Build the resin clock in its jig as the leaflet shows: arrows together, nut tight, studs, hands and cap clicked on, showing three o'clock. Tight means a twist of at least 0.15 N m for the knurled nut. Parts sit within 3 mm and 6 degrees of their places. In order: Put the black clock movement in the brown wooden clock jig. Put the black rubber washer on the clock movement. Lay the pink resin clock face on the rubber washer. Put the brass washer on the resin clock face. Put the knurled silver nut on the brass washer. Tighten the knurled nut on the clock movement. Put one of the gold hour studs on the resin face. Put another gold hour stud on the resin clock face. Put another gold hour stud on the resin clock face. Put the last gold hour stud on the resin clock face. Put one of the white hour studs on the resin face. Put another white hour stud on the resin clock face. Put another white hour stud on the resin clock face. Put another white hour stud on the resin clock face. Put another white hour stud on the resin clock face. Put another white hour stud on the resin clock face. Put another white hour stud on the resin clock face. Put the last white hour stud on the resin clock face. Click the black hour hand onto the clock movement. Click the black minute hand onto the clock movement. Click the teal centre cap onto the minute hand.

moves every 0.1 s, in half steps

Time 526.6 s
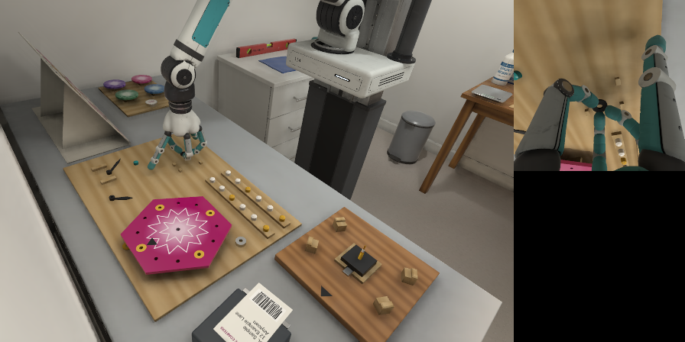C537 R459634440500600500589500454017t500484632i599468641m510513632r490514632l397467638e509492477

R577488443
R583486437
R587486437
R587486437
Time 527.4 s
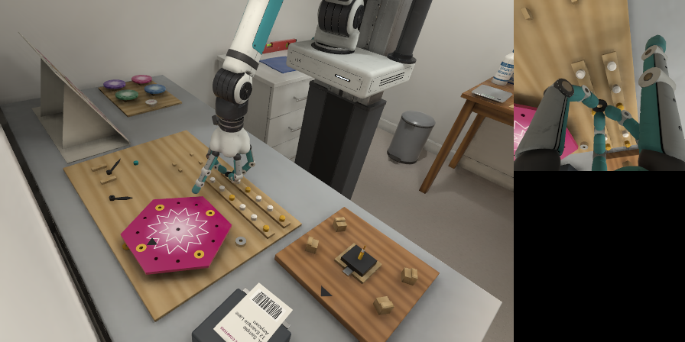C537 R494629411500600500589500454017t500484632i599468641m510513632r490514632l397467638e529485463

R585486437
R587486437
R587486437
R585486437
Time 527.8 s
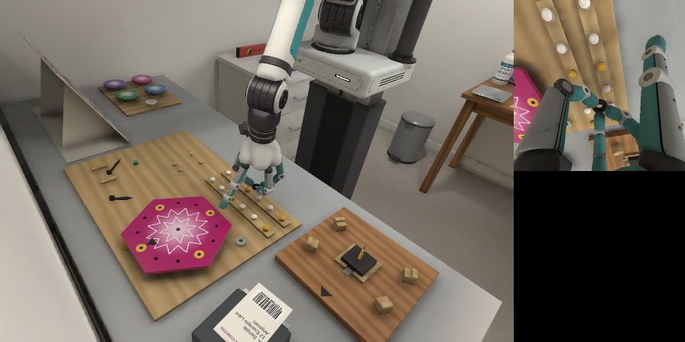C537 R513626397500600500589500454017t500484632i599468641m510513632r490514632l397467638e539485457

R585486437
R584484435
R587486437
R587486437
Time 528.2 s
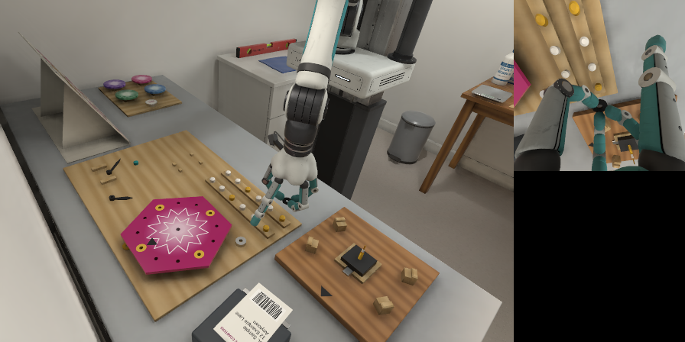C537 R531624383500600500589500454017t500484632i599468641m510513632r490514632l397467638e549487452

R585484437
R585484437
R585486437
R587486437
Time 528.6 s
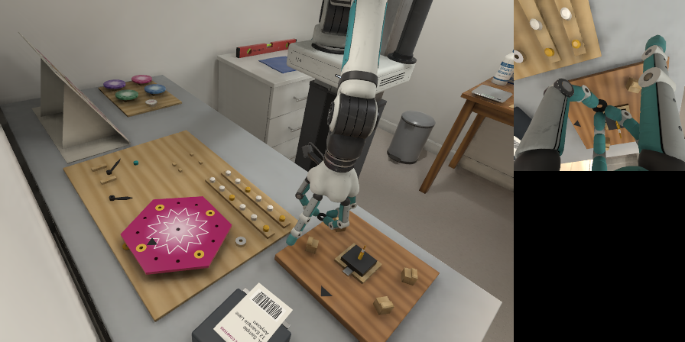C537 R549621369500600500589500454017t500484632i599468641m510513632r490514632l397467638e558491447

R585486437
R581486441
R567490450t500502499m497498498
R552496463
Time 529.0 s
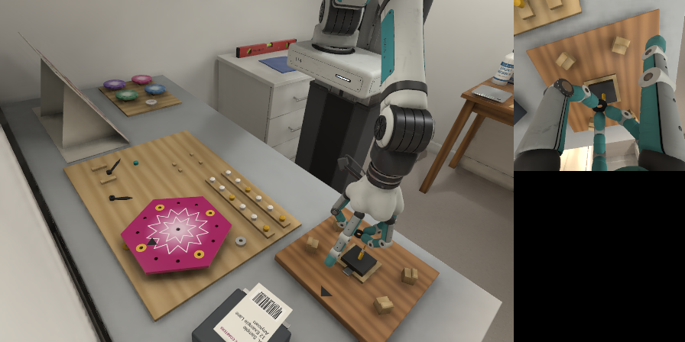C537 R565619356500600500589500454017t500484632i599468641m510513632r490513632l397467638e567497441

R531508480
R514516493
R504512500
hold
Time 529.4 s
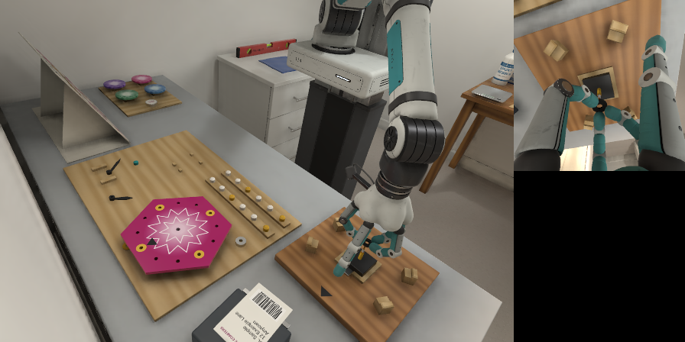C537 R568622354500600500589500454017t500484632i599468641m509513632r490513632l397467638e569501439

hold
hold
R498504502
R498512502
R498520504
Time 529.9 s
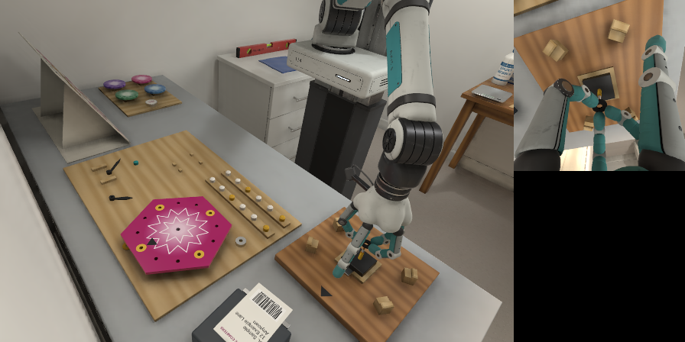C537 R568623354500600500589500454017t500484632i599468641m509513632r490513632l397467638e568502439

R500522504
R500520502
R500516502
hold
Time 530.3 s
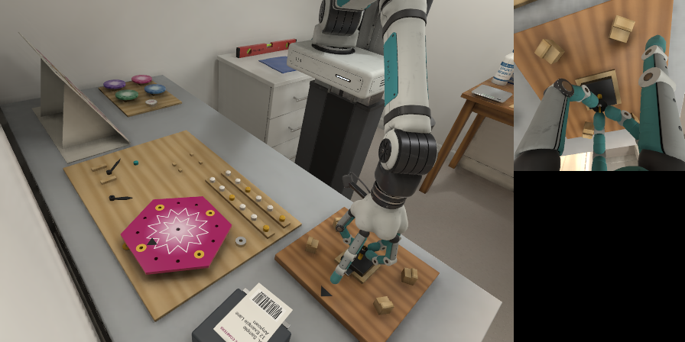C537 R568628354500600500589500454017t500484632i599468641m509513632r490513632l397467638e568505437

hold
hold
hold
R502502502
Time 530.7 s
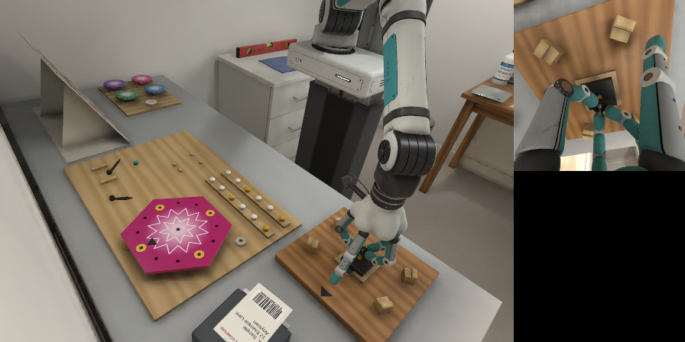C537 R568628354500600500589500454017t500483633i599468641m509513632r490513632l397467638e568505437

R502504502
R502506502
R500506502
R500514504
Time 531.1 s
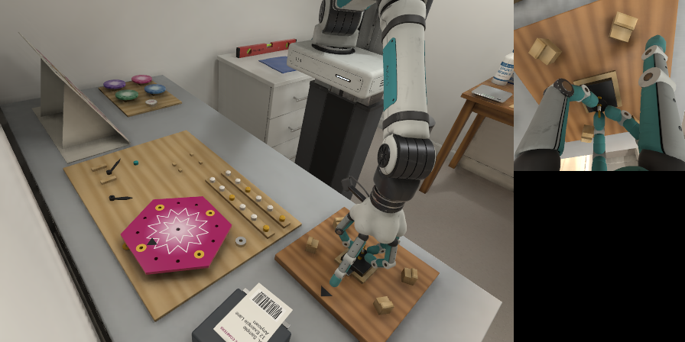C537 R568630354500600500589500454017t500483633i599468641m509514632r490513632l397467638e569506437

R500518504
R500518502
R500512500
R500506502m498498498r503499498
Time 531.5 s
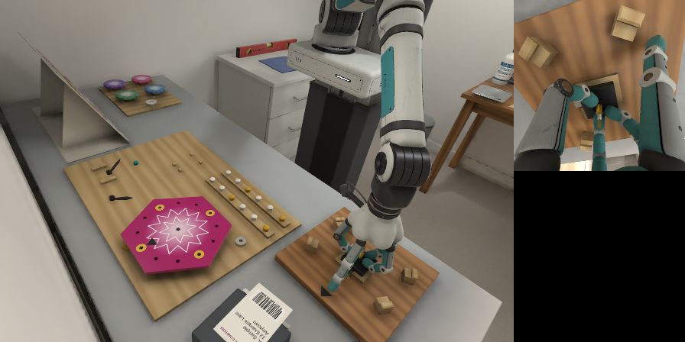C537 R568634354500600500589500454017t500483633i599468641m509514632r490513632l397467638e569509436

hold
hold
hold
Rt500501499i502500499m499499499r501499499
Rt500499500i501500500m499500500r500499500
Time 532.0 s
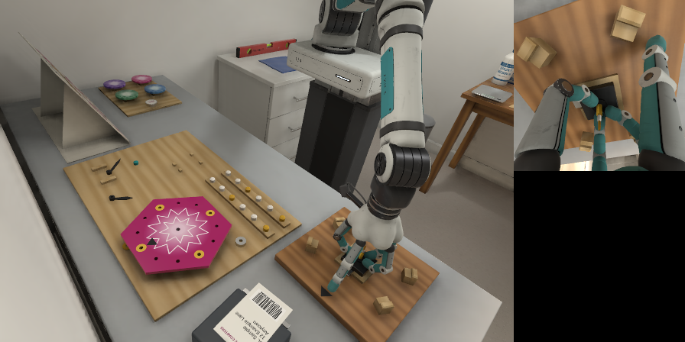C537 R568634354500600500589500454017t500483633i600468640m510514632r490514632l397467638e569509436

Rm500501500r500501500
Rt500499500m501501500r499501500
Rt500498500i503499498m502502500r498503500l498499498
Rt500495500i509497493m503504500r497504500l494498495
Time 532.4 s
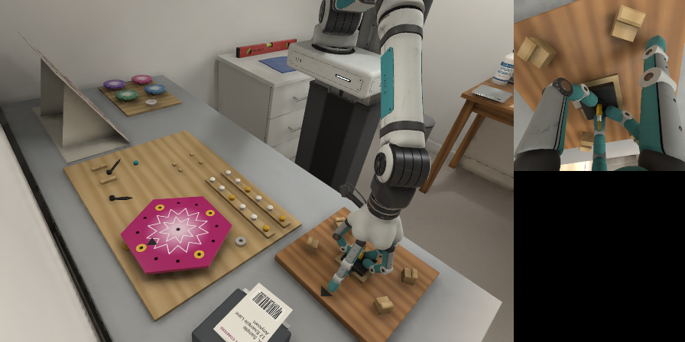C537 R568634354500600500589500454021t500481633i600468640m511515632r489515632l398467638e569509436

Ri508497494l492497493
Ri505498496
Ri507498494m501501500l495498496
Ri507498494
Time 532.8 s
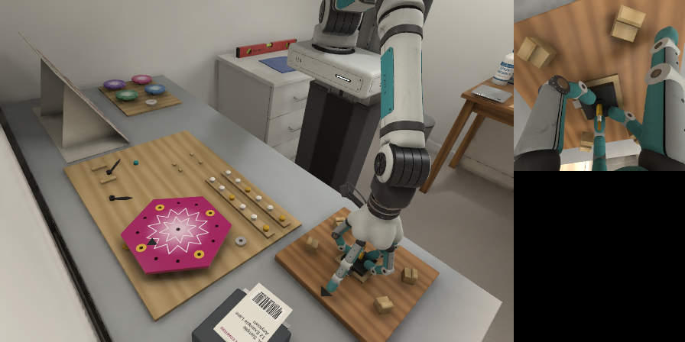C537 R568634354500600500589500454028t500477633i608465633m513518632r487518632l392465634e569509436

R500492502i504499496l496499497
R500482504i503499497l496499496
R500466504l497499497
R500446502l497499497
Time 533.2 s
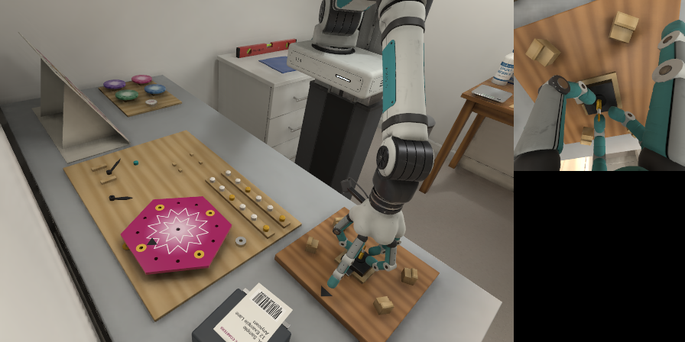C537 R568629354500600500589500454028t500477633i612464630m513518632r487518632l390465632e569507437

R500442502
R500452504l496499496
R500470502
Rl497499497
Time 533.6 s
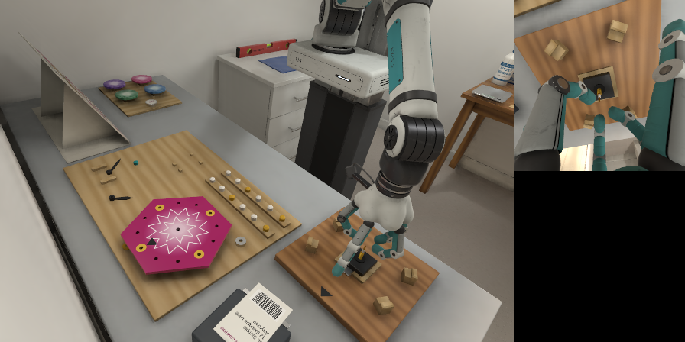C537 R568621354500600500589500454028t500477633i612464630m513518632r487518632l389464631e569501439

hold
R500498504
hold
Rt500494504i501500499m499499501r500499501l499499499
Ri497501503m502503502r498502502l503501503
Rt500494504
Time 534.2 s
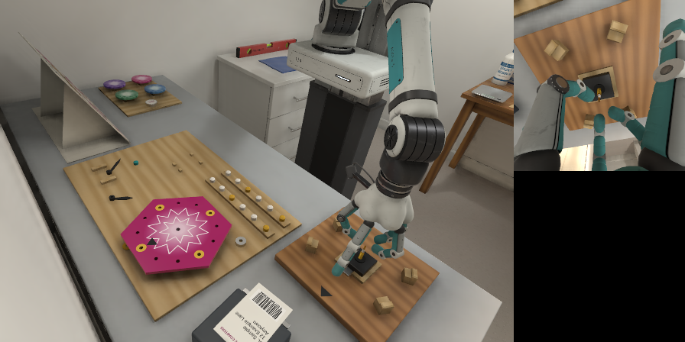C537 R568621354500600500589500454032t500473636i612464630m513518633r487518633l389464631e569501439

Rt500494503m502503502r498503502l503501503
Rt500494503i497501503m502503502r498503502l504501503
Rt500494503i497501503m502503502r498503502l504501503
Rt500494503i497501503m502503502r498503502l504501503
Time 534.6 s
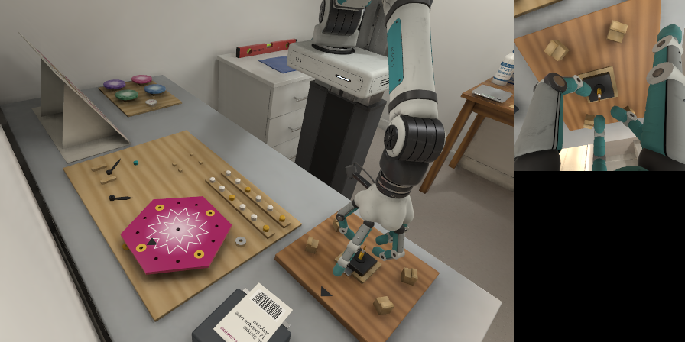C537 R568621354500600500589500454042t500466639i608465633m516522635r484521636l394466635e569501439

Rt500493503i496501503m502503502r498503502l504501503
Rt500493503i496501503m502503502r498503502
Rt500493502i497501503m502503501r498503501l504501503
Rt500493502i497501503m502503501r498503501l504501503
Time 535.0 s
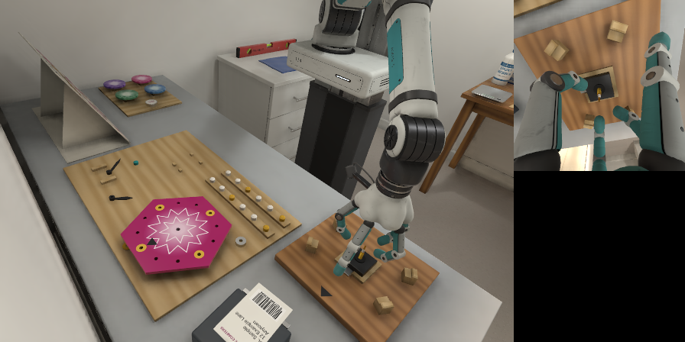C537 R568621354500600500589500454053t500457643i602467639m518525638r482525638l398467638e569501439

Rt500493502i496501503m502503502r498503502
Rt500494501m502503501r498503501l504501503
R498488504498506500500t500477499i486504508m508511503r496506503l514505508
R496472504494516498500t500477499i486505508m508511504r496505504
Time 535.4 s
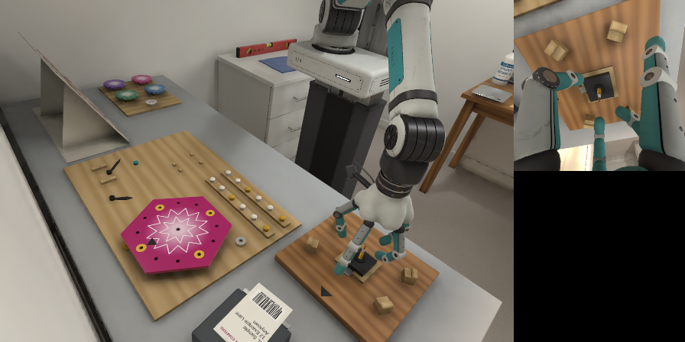C537 R568621354500600499588500452068t500445645i596469643m521530640r479529640l404469643e569500440

R486458509488532495500t500477497i486505507m508511503r497504503l514505507
R475452513486548493500t500478496i486505506m508511502r497503503l511504505
R461454518483560491500t500483496i485505505m509511501r497504502l509503503
R453466521483566489500t500487498i485505505m509511501r497504503l507502502
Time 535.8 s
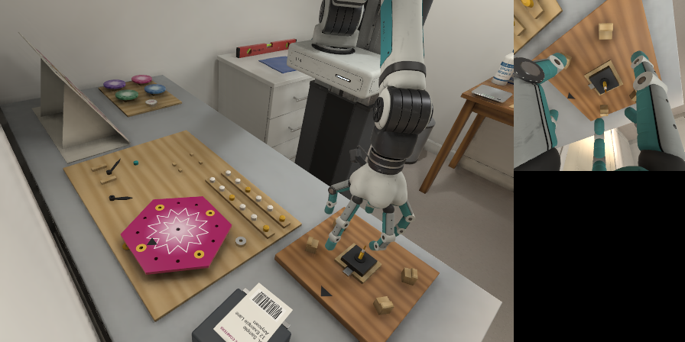C537 R563612356503599489568490427105t500415641i578475651m532544643r475534644l420474650e566490446

R449476523483570487500t500491498i485505504m509512500r498504502l505501501
R449486523483572485500t500492498i485505503m508512499r498503502l506502501
R451490523485572485500t500492498i485505502m508512498l506502501
R453492523485570483500t500493499i485505501m509512498l506502501
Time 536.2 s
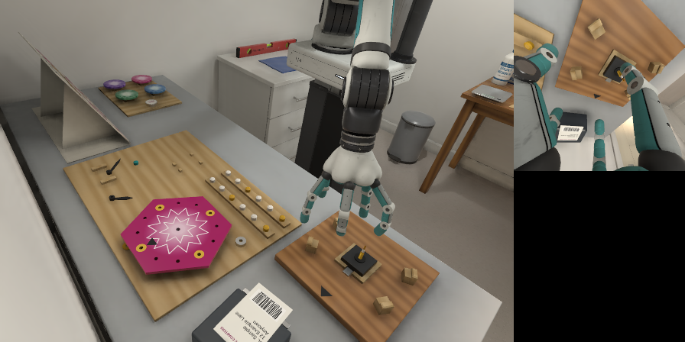C537 R552608360504597475520475405127t500404639i560481655m542558643r473538646l427476652e561482453

R453492521483570483500t500494498i485505500m509512497l505502501
R455494521483570483500t500493498i485505500m508511496l505502500
R457494521483570483500t500493497i485505499m507509497l504501500
R457494521483570481500t500494497i485505498m505507498l504501500
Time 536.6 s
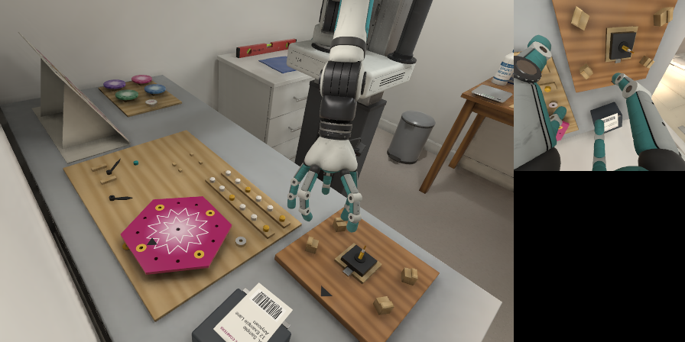C537 R543607363499592462467464413145t500395636i542487656m552572639r472538646l434479652e557477459

R457494521481568479500t500494497i485505497m504505499l504501500
R457496521479568479500t500494497i485505496m503505499l504502500
R457496521479568479500t500494497i485504496m503504499l504501499
R457496521479568479500t500494497i486504495m503504499l504501499
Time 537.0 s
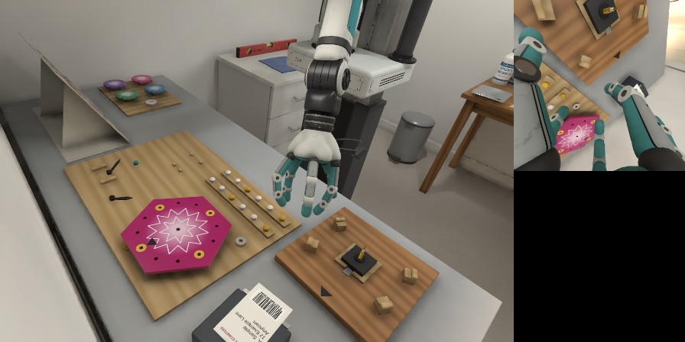C537 R533606367491587451424462447155t500388632i523493652m557578638r472538646l438480652e555475462

R455494523477568479500t500494496i486504494m503504498l504501499
R455494523475566479500t500494495i487505493m503504498l505502499
R455496523473564478500t500493494i487504493m503504498l505502499
R453496523471564478500i487504492l505502499
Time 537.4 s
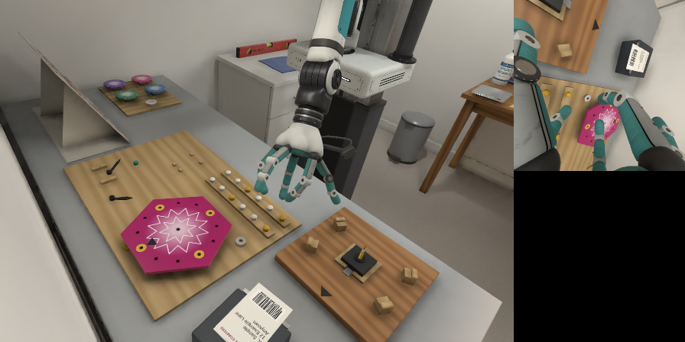C537 R523605370478579443404471497158t500379627i507498644m560582637r472538646l444482651e554473464

R451496523469566478500t500495496i488504491m503504498l505502499
R449496523467564478500t500498498i488504491m503504498l505501499
R447496523465562478500i489504490l504501498
R445494525463562480500t500501500i491503491m503504498l504501498
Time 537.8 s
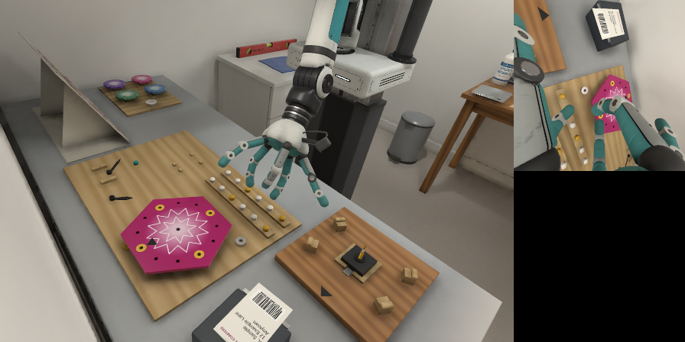C537 R512604375463570439411493546158t500375623i493502634m563586635r472538646l450484649e552474464

R439492526463562480500m503504498l504501498
R432494528461560482500t500500499i497501494m503504498l504501498
R426500530465554486500t500495496i498501495m503504497
R420510533475542491500t500495496i498501495m503504497
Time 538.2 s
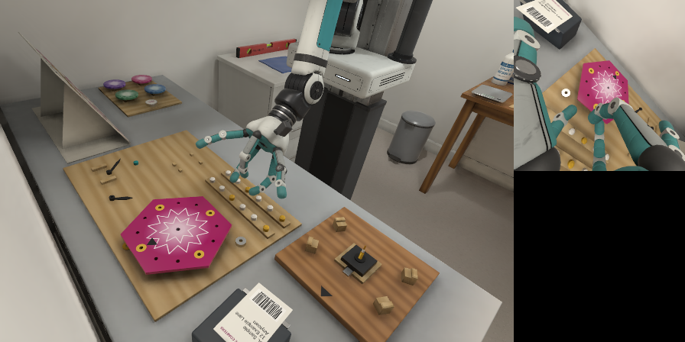C537 R497604380445560441440521577158t500378625i487504625m567591632r472538646l455485647e548476462

R433518526488526497500t500497497i498501495m503504497
R457530519498514498500t500501500i498500495
R480526509502506500500i498500495
Rt500499499i499500495
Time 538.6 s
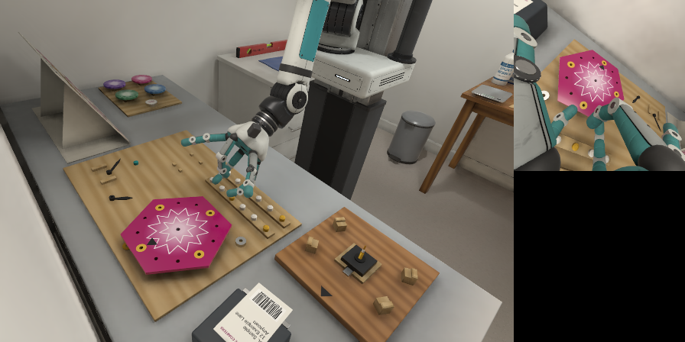C537 R487609384439558446451526583158t500379627i484505619m570595629r472538646l455485647e543481459

R502502504i499500496
R502498504
Ri500500499
R500504502
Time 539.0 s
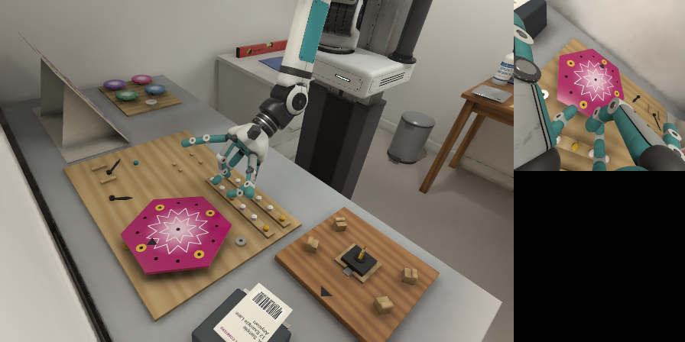C537 R487609384439558447451525583158t500375622i483505615m569595629r472538646l455485647e543481459

R500518502
R500540502
R498562500
R498572500
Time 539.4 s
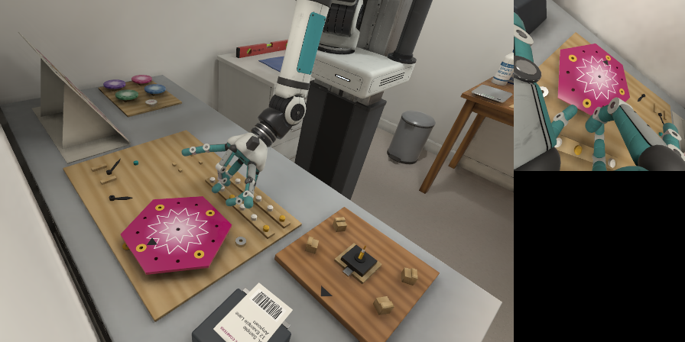C537 R487618384439559447451525584158t500375622i483505615m570595629r472538646l455485647e541487454

R496568498
R492550494498500502500
R487528491494500504500
R483510489491500511500
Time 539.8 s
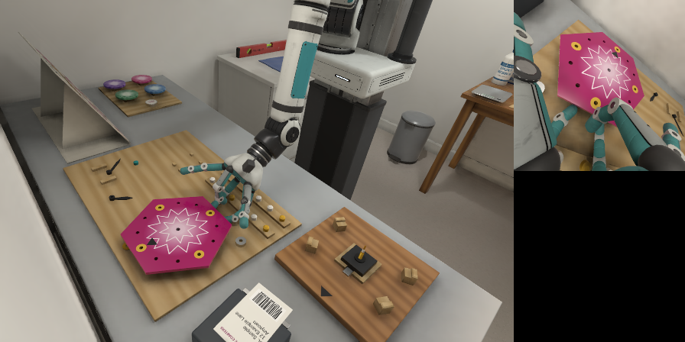C537 R485629382438557446451526583158t500375622i483505615m569595629r472538646l455485647e538498448

R481502487485500517500
R479498483483500519500
R477496479483500519500
R475496479485500517500
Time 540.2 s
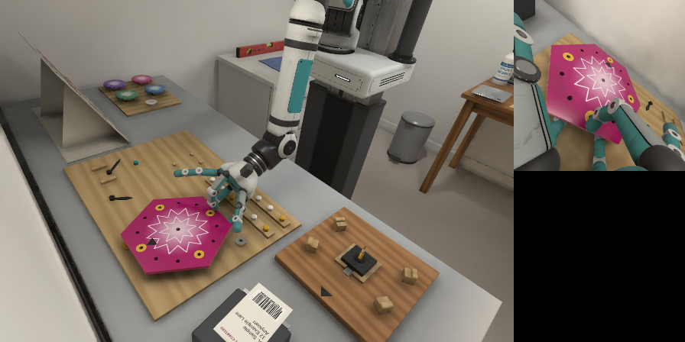C537 R480629378432542441448528580158t500375622i484505615m570595629r472538646l455485647e536506444

R479498485489498513500
R488496493492500508500
R494498498496500504500
hold
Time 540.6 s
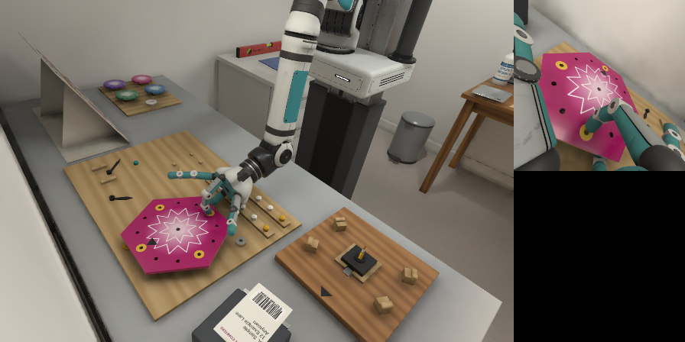C537 R477629375429534438445529579158t500375622i484505615m569595629r473538646l456485646e535510443

Rr499500501l499501500
Rr498500501
Rr503495502l505503502
hold
Rr503495502
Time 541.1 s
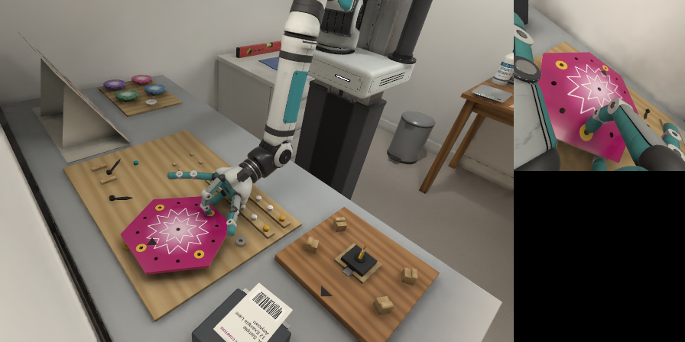C537 R477629375429534438445529579158t500375622i484505615m569595629r475534649l459487648e534511443

Rr504495502
Rr504495502
Rr504495501l501500500
R500496502r506494500
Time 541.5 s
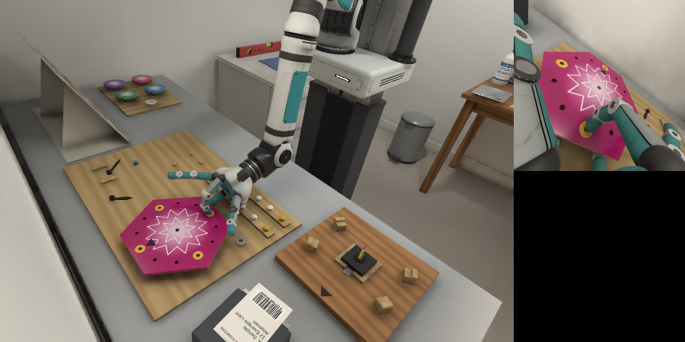C537 R477629375429534438445529578158t500375622i484505615m569595629r478530651l461488648e534511443

hold
Ri499501499
Ri498502498
Ri497503497
Ri497504496
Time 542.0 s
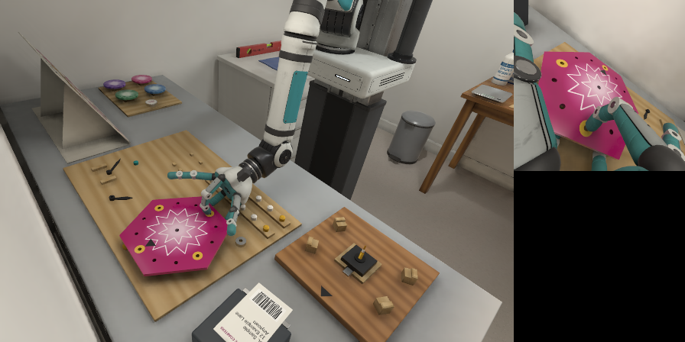C537 R477629375429534438445529578158t500375622i484505616m569595629r479528651l461488648e534511443

Ri496504494
R500496502
R502492504498500502500
R502484504496500506500
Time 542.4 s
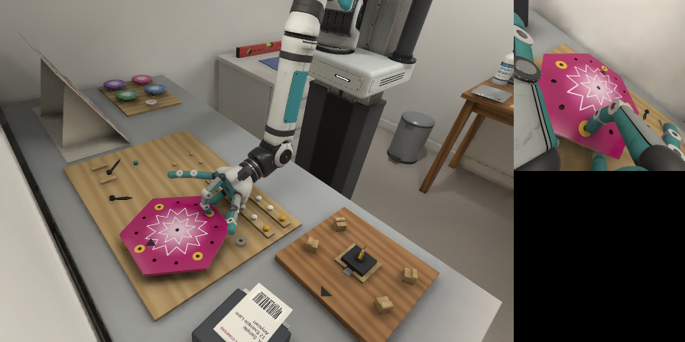C537 R477628375429532437445530578158t500375622i483507614m569595629r478529651l461488648e534511443

R502476506494500508500
R502462506492500508500
R502446504492500506500i501497501
R504438502494500506500i501495501
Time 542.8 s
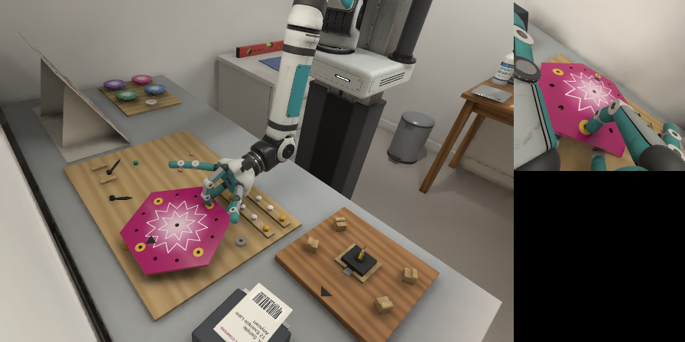C537 R477620376428526436443530577158t500375622i484506615m569595629r475530652l457489649e535507444

R510438501i501494501
R522450501i499496499l506500499
R540468498498500502500i496499497r508497498
R560486497i494503495
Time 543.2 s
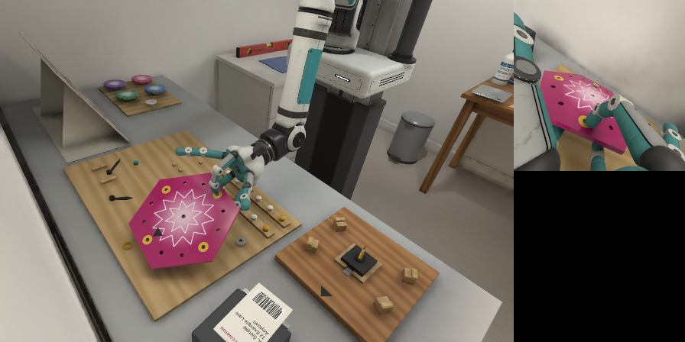C537 R484611375427525436443530576158t500375622i486501618m569595629r474529652l455489649e540499446

R580494493
R592496491
R598496490
R600496492
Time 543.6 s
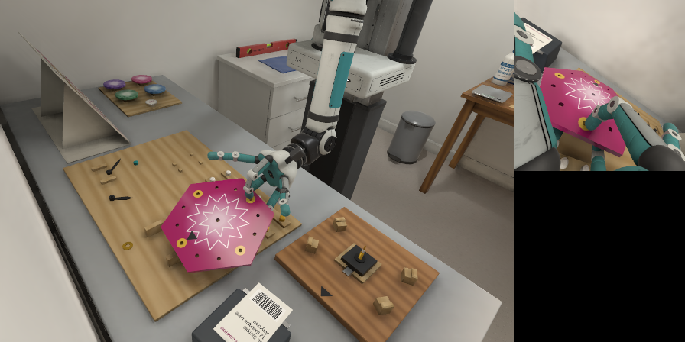C537 R503611373427525436443530576158t500375622i484503617m569595629r473530652l455489649e553498443

R602496492498498500500
R602498490
R602498490
R602496490
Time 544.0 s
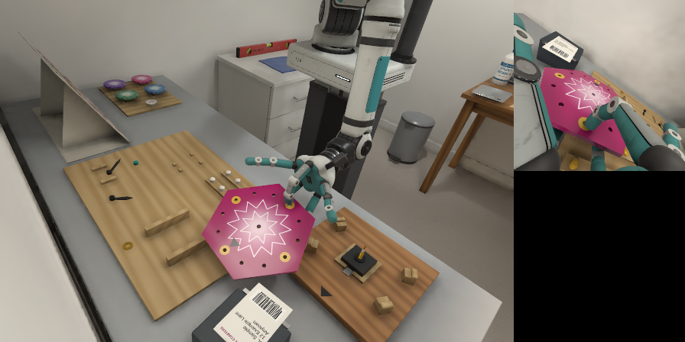C537 R525611370428525435442530576158t500375622i484503617m569595629r473530652l455489649e568498441

R602496490
R600496490500498502500
R600498490
R602498490
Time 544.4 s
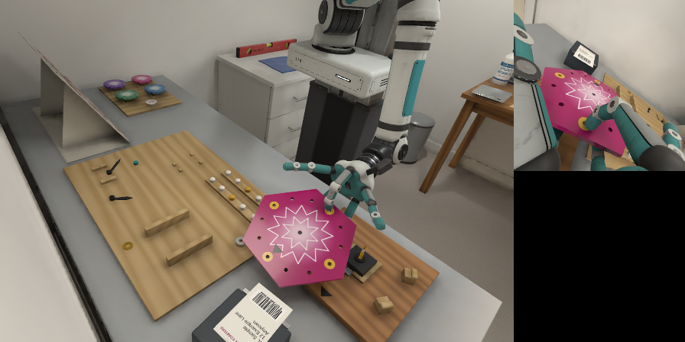C537 R547611367428525435442530576158t500375622i484503617m569595629r473530652l455489649e583499442

R602498492
R600496492
R596494490
R584496491498498500500
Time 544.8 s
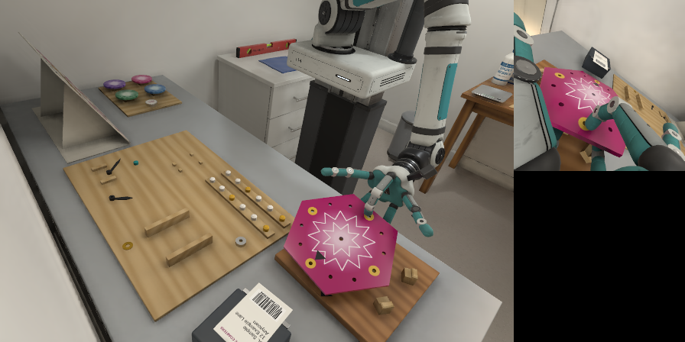C537 R568611365428525435441530575158t500375622i484503617m569595629r473530652l455489649e597502444

R570498494
R550498497
R532496498
R516496501
